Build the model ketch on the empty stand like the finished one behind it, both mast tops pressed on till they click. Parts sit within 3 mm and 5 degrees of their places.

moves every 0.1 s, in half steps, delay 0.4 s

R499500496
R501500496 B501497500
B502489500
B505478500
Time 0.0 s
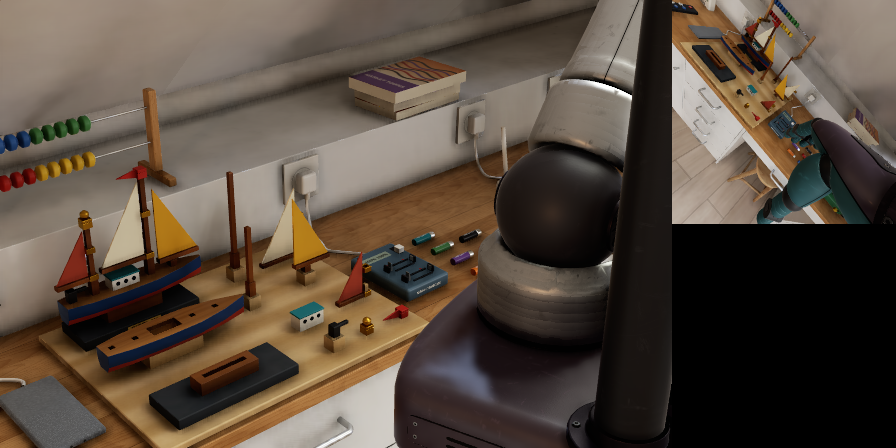C527 R589644577500600500416500554096t515488623i521606624m504606625r487607622l472604602e588537497

B507466500
B509456500
B510448500
B512443500
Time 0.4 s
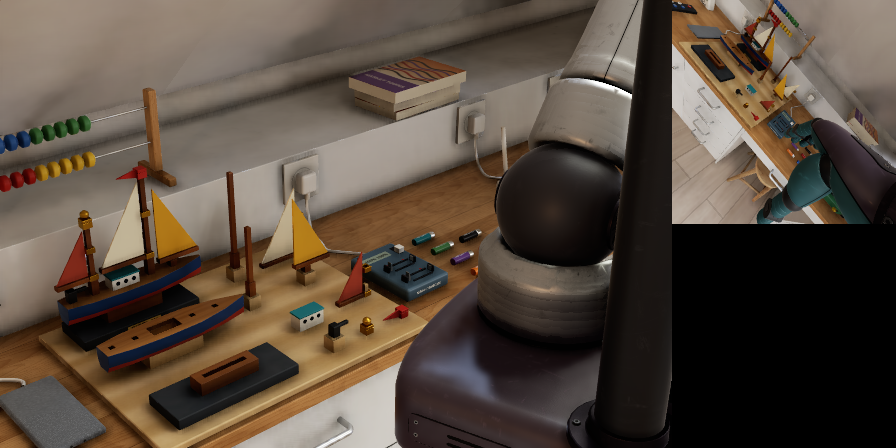C527 R590644579500600500416500554096t515488623i521606624m504606625r487607622l472604602e588537499

B513439500
B513437500
B512437500
B512440500
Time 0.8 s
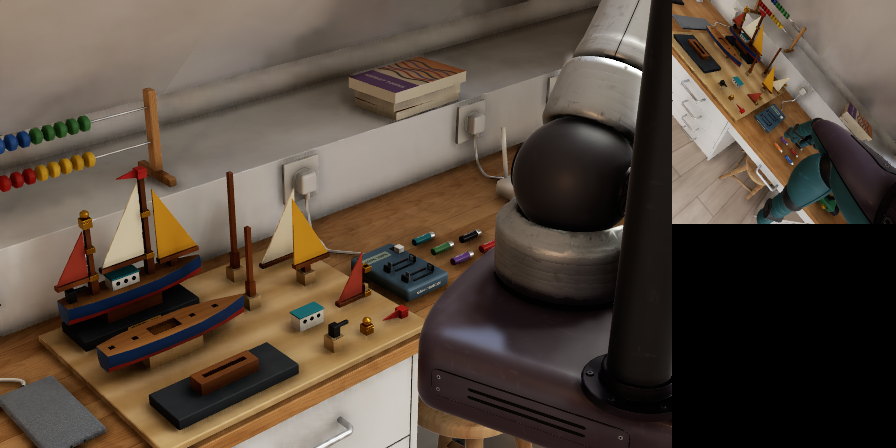C527 R597644597500600500416500554096t515488623i521606624m504606625r487607622l472604602e595538515

B512444500
B511450500
B509458500
B507468500
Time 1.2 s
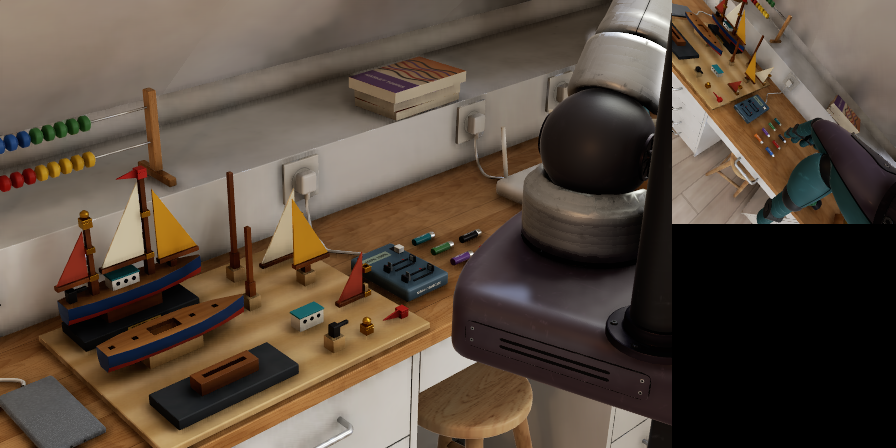C527 R607643620500600500416500554096t515488623i521606624m504606625r487607622l472604602e604539540

B505480500
B502491500
hold
hold
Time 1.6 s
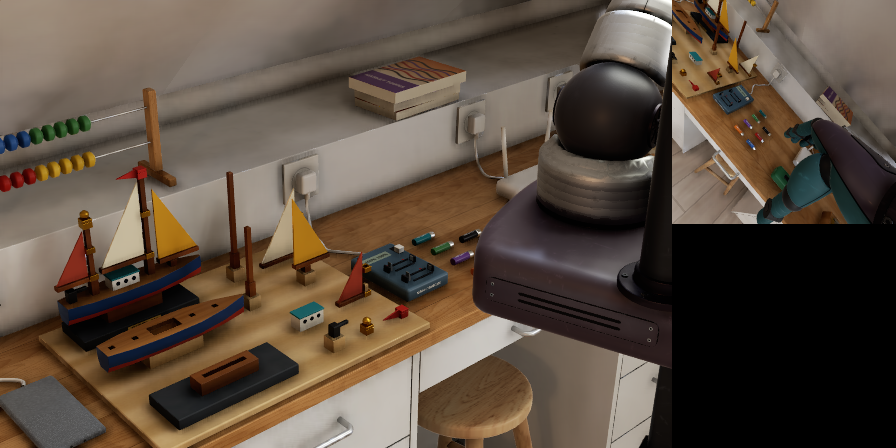C527 R614644641500600499416500554096t515488623i521606624m504606625r487607622l472604602e611539562

hold
hold
hold
hold
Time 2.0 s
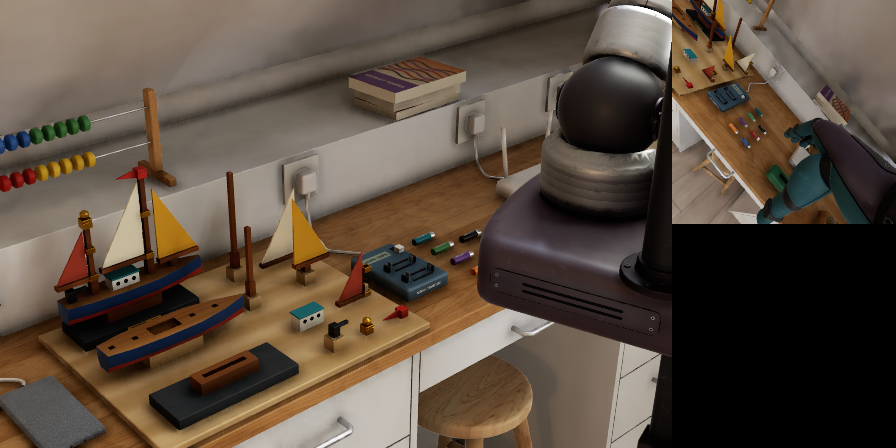C527 R615644644500600500416500554096t515488623i521606624m504606625r487607622l472604602e613539567

hold
R486496494t500504501i500496501m500495500r500495500l500497502
R470496488t500512501i500488501m500488500r500488500l500491505
R433502475t500511501i500493501
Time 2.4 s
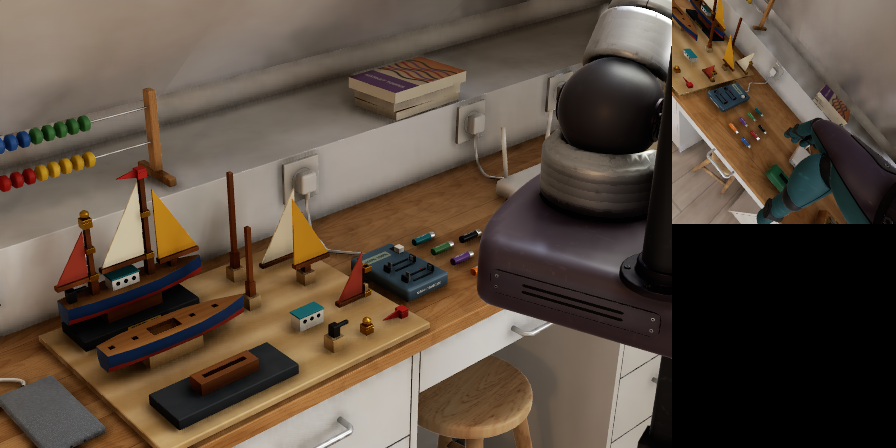C527 R615644644500600500416500554096t515488623i521606624m504606625r487607622l472604602e613540567

R402510463t500506500i500495500m500495500r500495500l500497502
R377520454t500505501i500498500m500499500r500498500l501498501
R366526450500502500500t501519501i500489501m500495500
R363530449500504500500t500507500i500498500m500498500
R361530450500506500500t500514500i500494501m500496500
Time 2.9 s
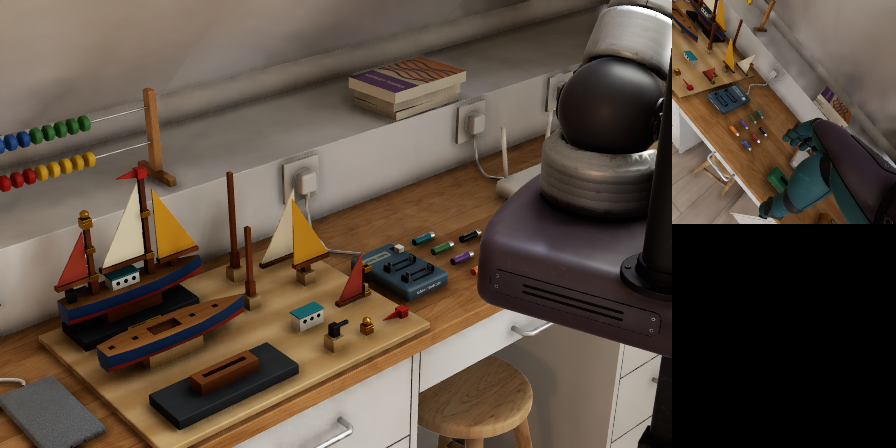C527 R611644642500600500416500554083t515498624i521596626m504596625r487597622l472597606e612538566

R363532447500508500500t499489499i500504499m500502500
R363532447500508500500i500503499
R365534447500510500500t500488499m500502500
R365534449500508500500
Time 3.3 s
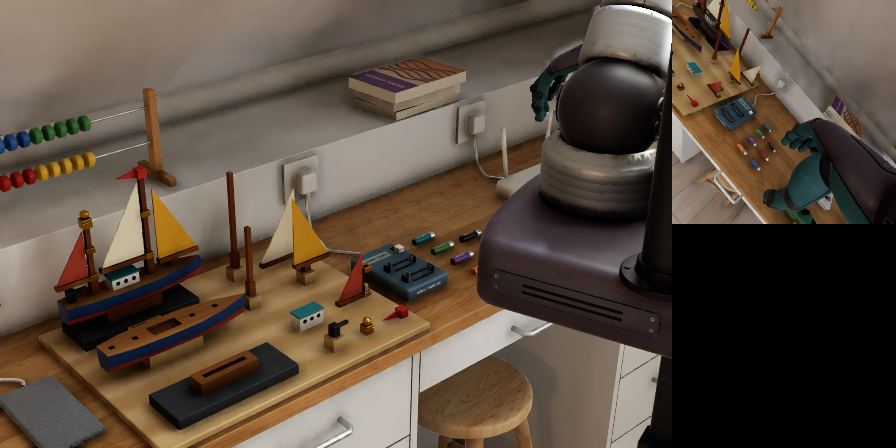C527 R591648635500600500416500555065t516511625i521589626m504592625r488595622l473595607e606533563

R365536449500510500500
R363536449500508500500
R365538449500508500500
R367538448500508500500
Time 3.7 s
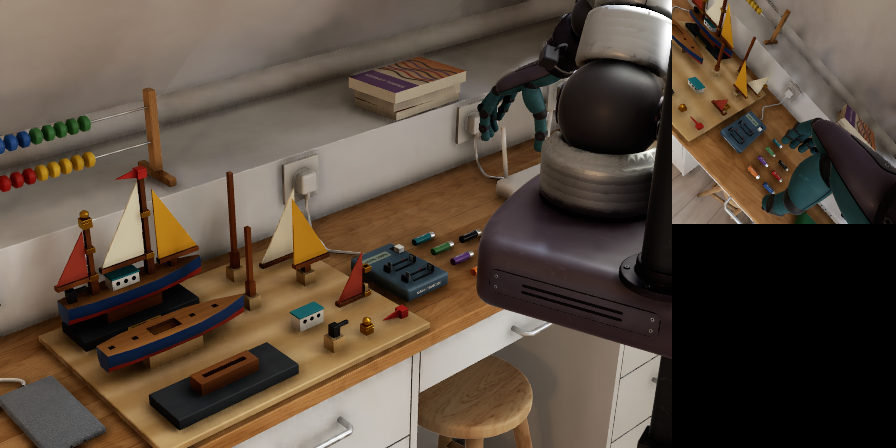C527 R568653627500600500419500559077t515502625i521593625m504594625r488595622l473595607e601531563

R368536450501510502500e586640586
R368534452502510501500e549646594
R366532452502510501500e498634596
R364536451502510501500e449616593
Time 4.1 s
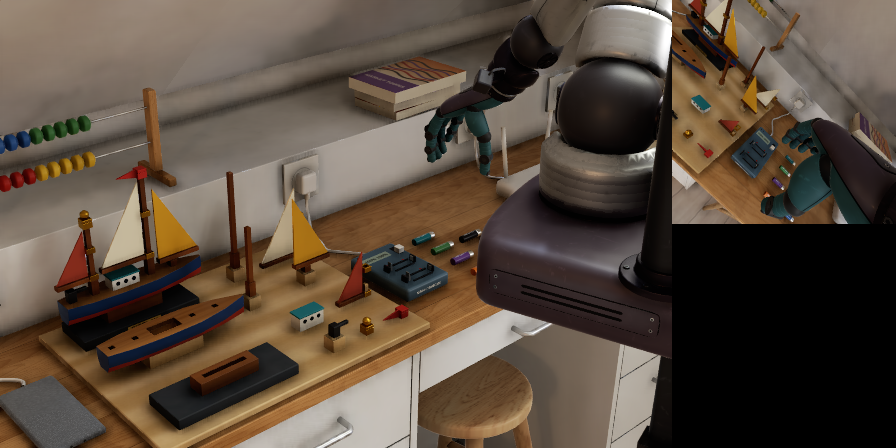C527 R546660619501600499422501562079t515500624i521593625m504594625r488595622l473595607e604536568

R363538449502510499500e415602588
R364540451502510499500e394596580
R366540450502508499500
R366542450501508502500
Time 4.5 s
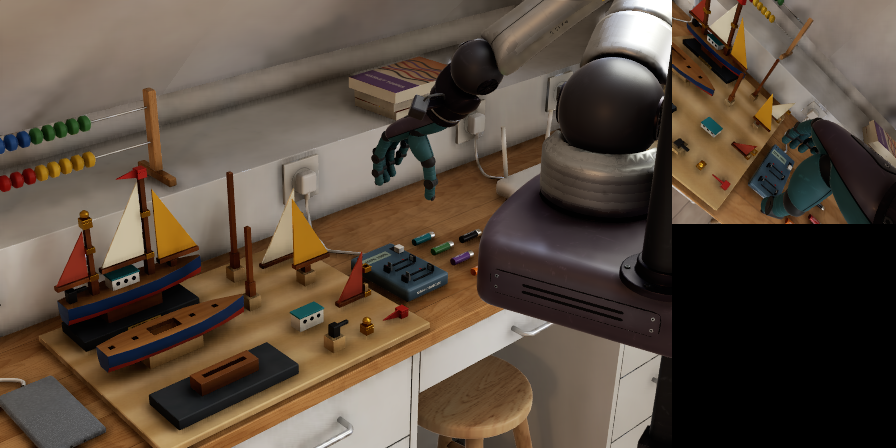C527 R524666611500600499425501566079t515500624i521593625m504594625r488595622l473595607e613557583

R367542448501508502500e359574539
R367544448500508500500e356574528
R369544447502508499500e352572514
R369546449502510499500e355568503
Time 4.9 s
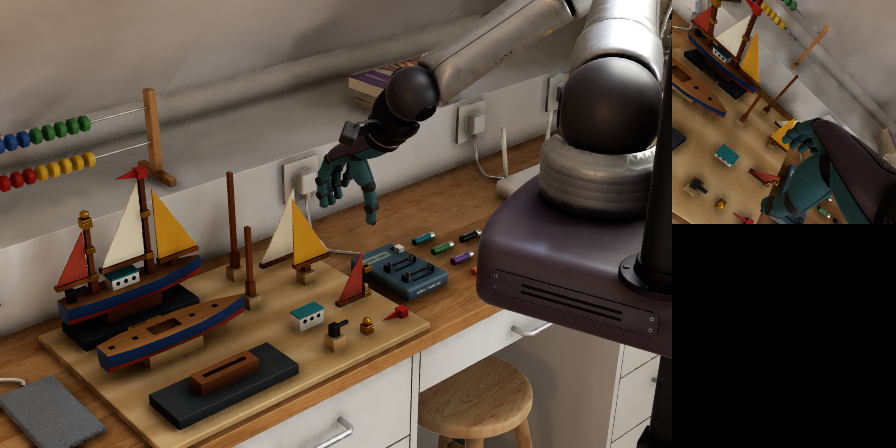C527 R502672604501600500429501570079t515500624i521593625m504594625r488595622l473595607e598573596

R369546449e351566488
R369548449501508502500e361564479
R369550449e364562467
R372552451e370562460
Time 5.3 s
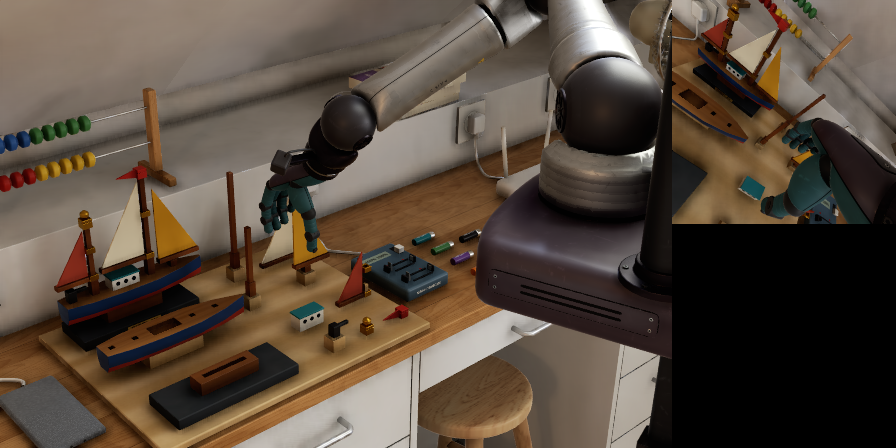C527 R480680596501600500432501574079t515500624i521593625m504594625r488595622l473595607e574585602

R379554453
R391556458
R416552467
R444544478
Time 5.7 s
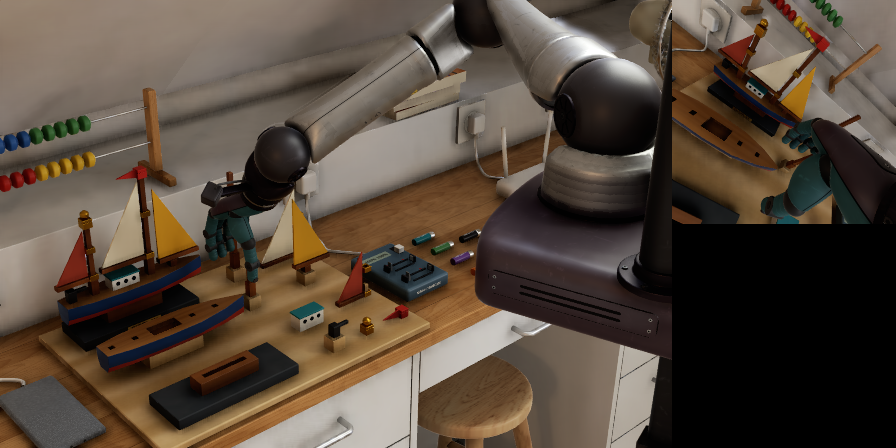C527 R458688588500600500436501576079t515500624i521593625m504594625r488595622l473595607e551595599

R472526489
hold
hold
hold
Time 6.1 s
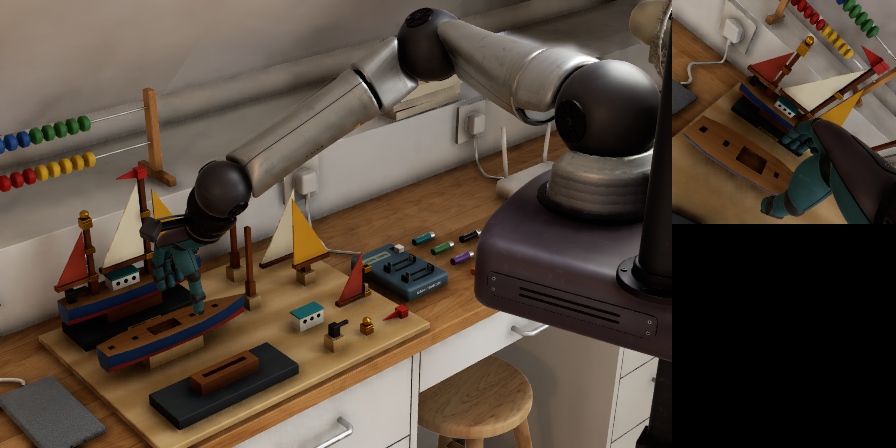C527 R440697581501600500436501577079t515500624i521593625m504594625r488595622l473595607e533604591

hold
hold
hold
R504498499e504508501
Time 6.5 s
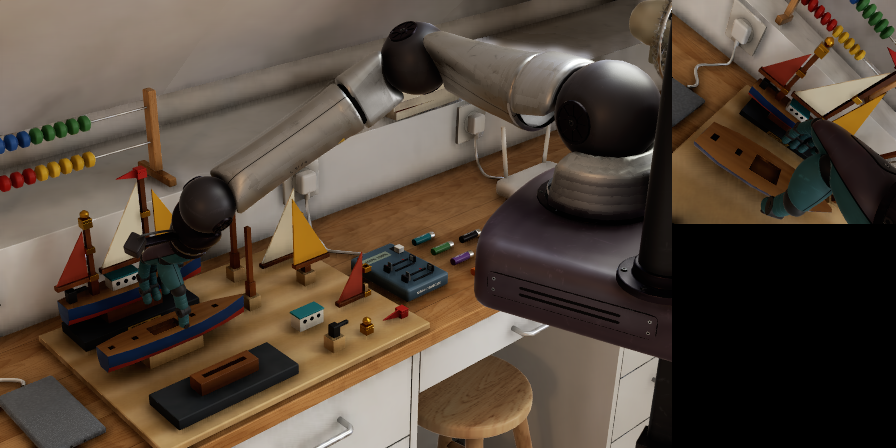C527 R436701580500600500436500577079t515500624i521593625m504594625r488595622l473595607e529607589

hold
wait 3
R501504498
R501510496t500506500i500494500m500495500r500495500l500496502
R500524492
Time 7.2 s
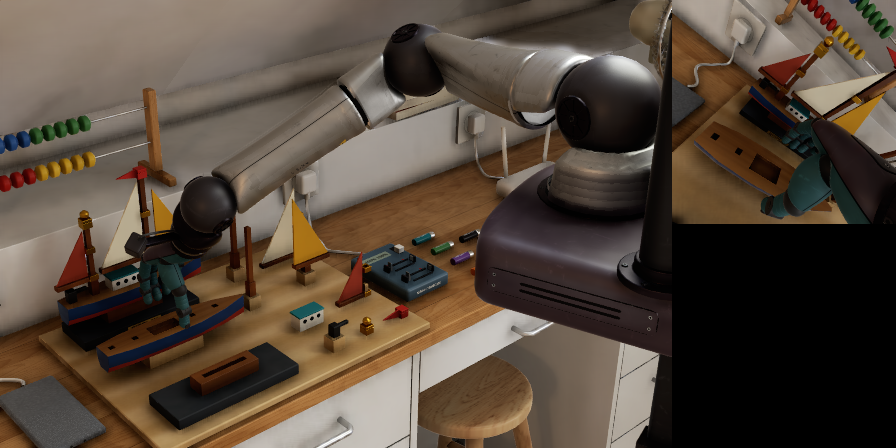C527 R436701580500600500436500577079t515500624i521593625m504594625r488595622l473595607e530608589

R499534490m500495500r500495500
R500536492t500504500i500498500m500499500r500497500l500498501
R499528496t500513500i500493500m500497500
Rt500501500i500499500m500499500
R502506499t500498500i500501500m500499500
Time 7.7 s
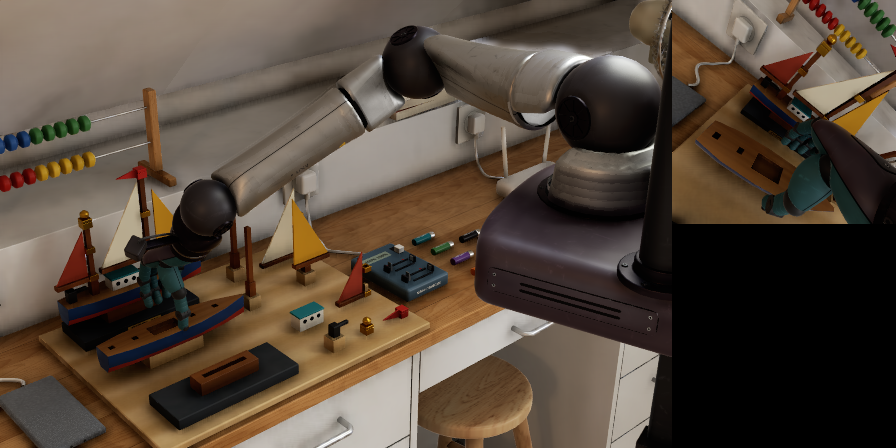C527 R436702579500600500436500577071t515504624i521589625m504590625r488591622l473592608e529609589

Rt500494500
Rt500504500i500494500m500495500r500495500l500496500
Rt500505500i500494500l500496500
Rm500495500r500495500l500497500
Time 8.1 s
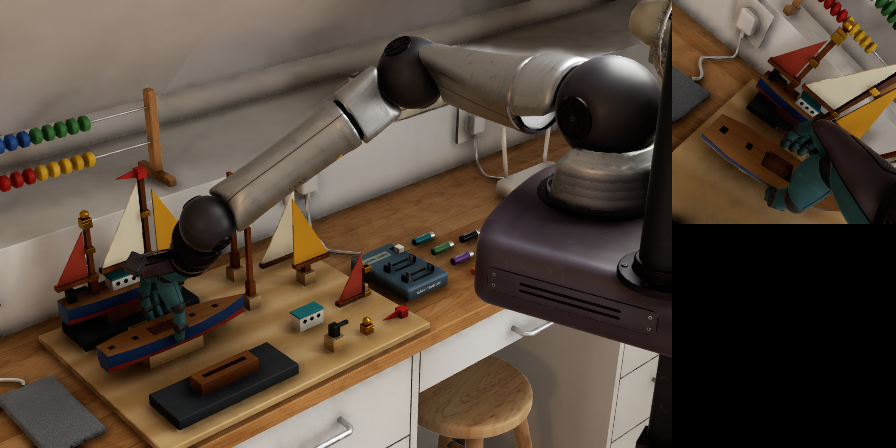C527 R435707578500600500436500577058t515512624i521584625m504587625r488588622l473590609e528612587

Rt500504500i500495500m500495500r500495500l499501499
Rt500504500i500495500m500495500r500495500l499503498
Ri500500501m500495500r500495500l499503498
Rt500501500i500499500m500500499r500494500l499508498
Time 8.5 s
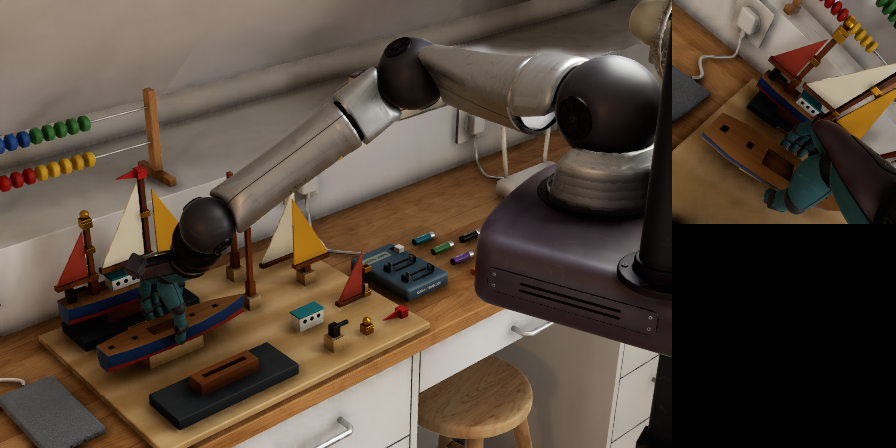C527 R435708578500600500436500577057t515511624i521582625m504584625r488585622l473585610e528612587

Rt501512498i500494499m500498499r500498500
Rt501523496i500488498m500495499r500498500l499506498
Rt502530494i500486498m500493499r500496499l500501500
R502496499i499485498m500493499
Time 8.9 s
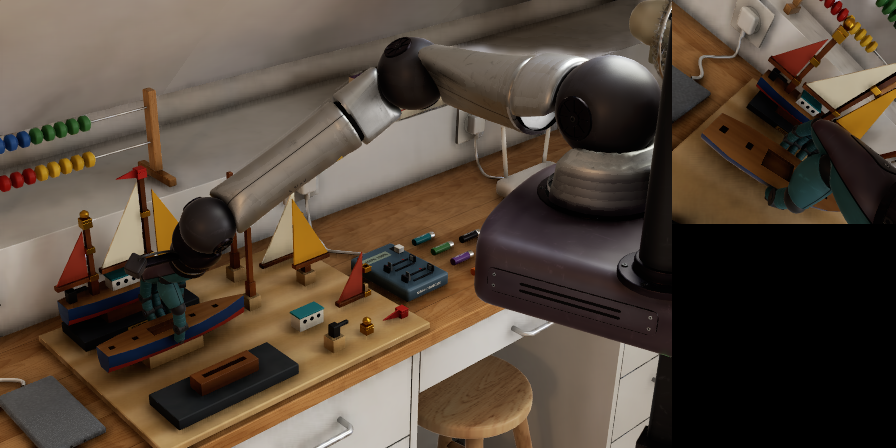C527 R435708578500600500436500577052t515512625i521579626m504579626r488579622l473583611e528612587

R502492499t501529493i499483497m500491498l500498501
R502482499l500499500
R502470499
R502460499l500501500
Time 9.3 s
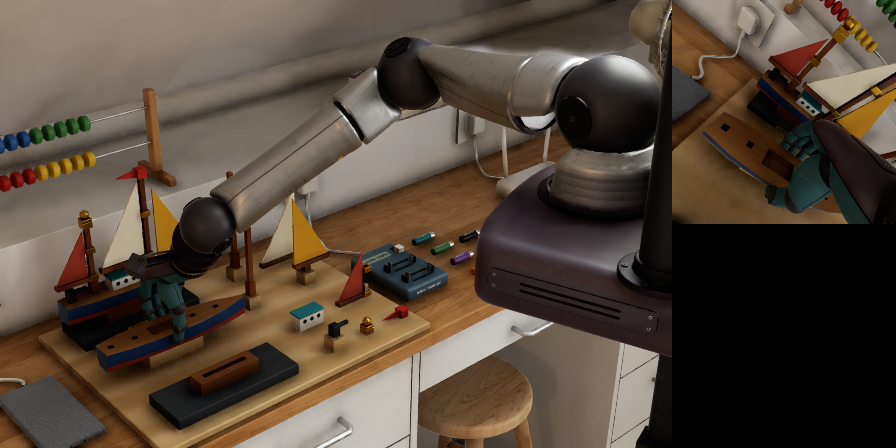C527 R436708578500600500436500577049t516515624i521579625m504579625r487579622l472589609e528612587

R502460499e506484507
R502466499
R502480499
R502488499
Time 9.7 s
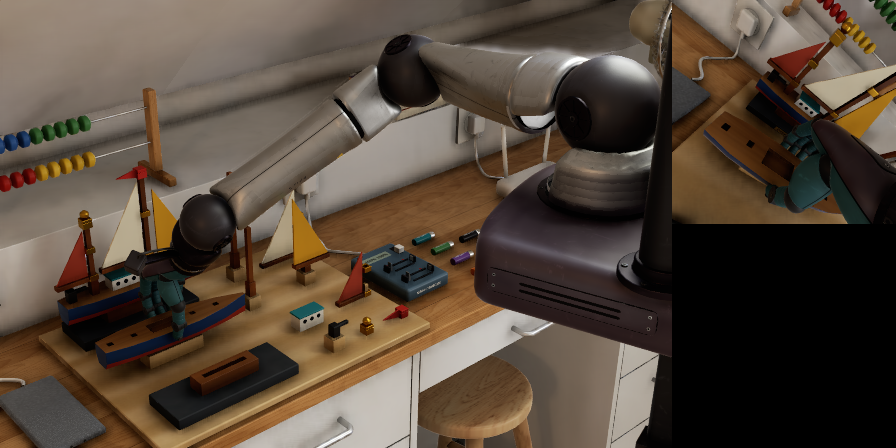C527 R436706578500600500436500577049t516515624i521579625m504579625r487579622l473586610e528611587

Rt499529493
hold
hold
R509486493
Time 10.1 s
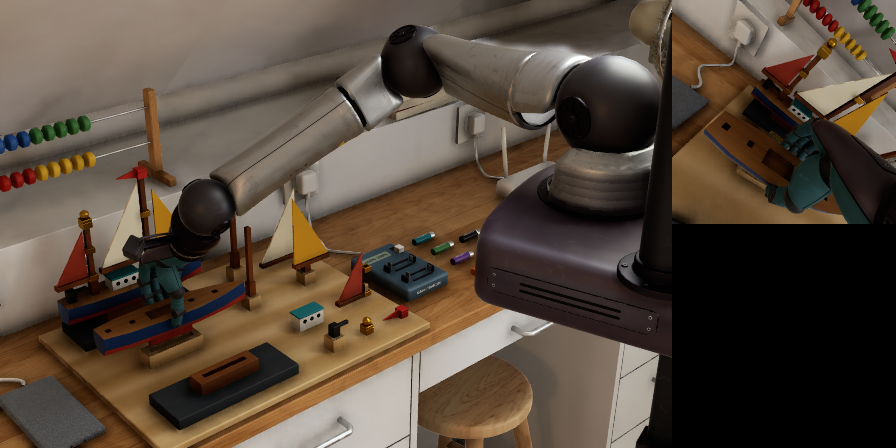C527 R436700578500600500436500577049t516515624i520579625m504579625r487579622l472588610e529608589

R516476483
R539466462500498500500
R560464440
R579470420500496500500e528478519
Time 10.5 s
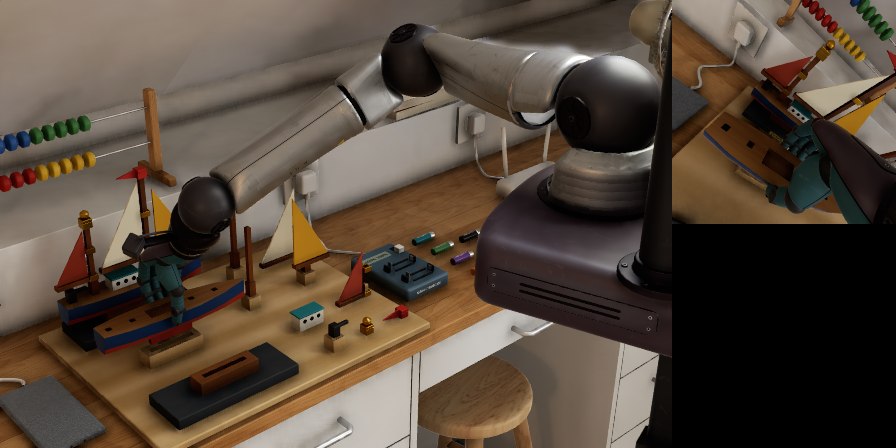C527 R435700578500600500436500577049t515515624i520579625m504579625r487579622l472588610e529608589

R589478411500496500500e525484516
R588492415500496500500e520500511
R576500425500496500500e512502507
R557514445
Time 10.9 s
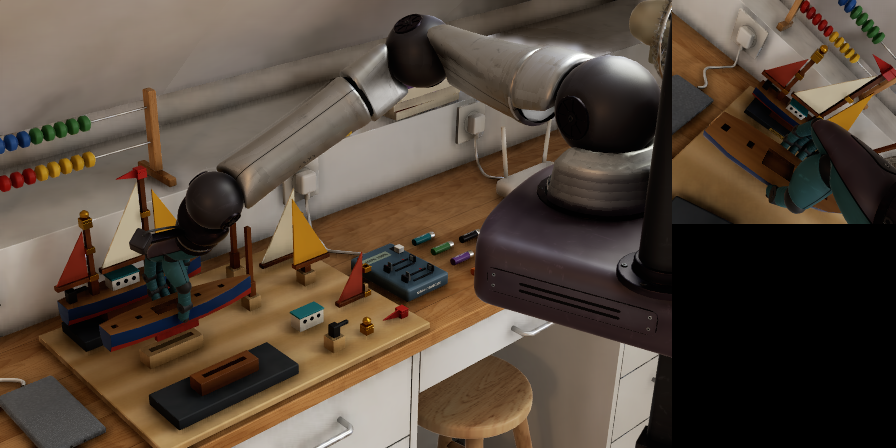C527 R440696573500600500435500576049t515515624i520579625m504579625r487579622l472588610e531604590

R537520463
R521516479
hold
R505502496499500498500
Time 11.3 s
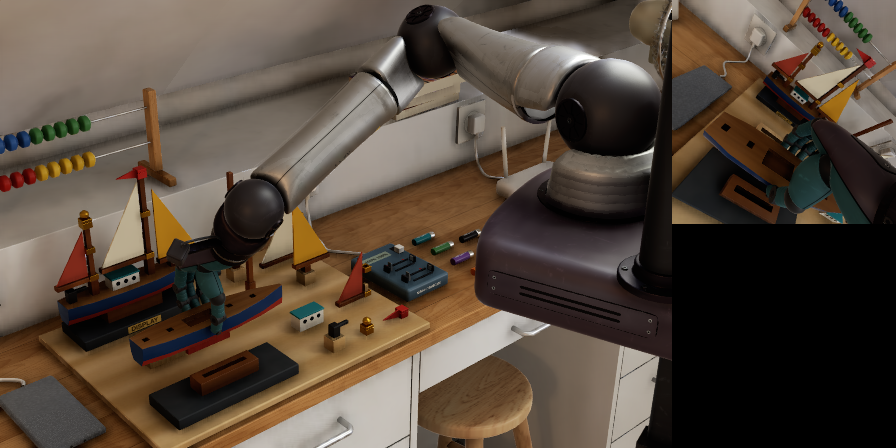C527 R454694560499600500434499575049t515515624i520579625m504579625r487579622l472588610e535603592

hold
hold
hold
R502502499
